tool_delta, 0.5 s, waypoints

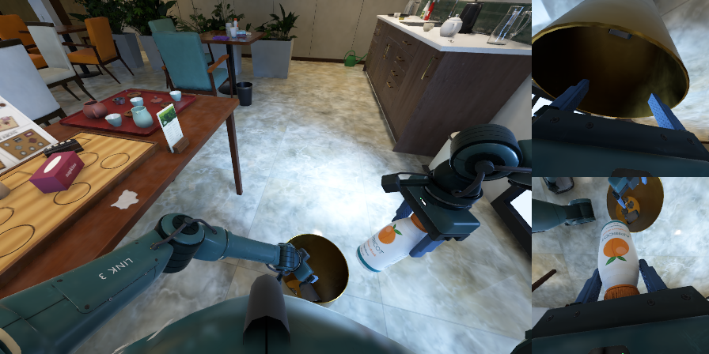R 292 364 215, 1 100 -1, 0 1 100, 63. L 137 715 305, 42 86 27, -53 -1 85, 106. Base. Head 0 43. Camera 1179, 0 68 73, 100 0 0

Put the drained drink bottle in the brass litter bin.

R524534481498495463494 L523524390497528483500 B500500500 E499499
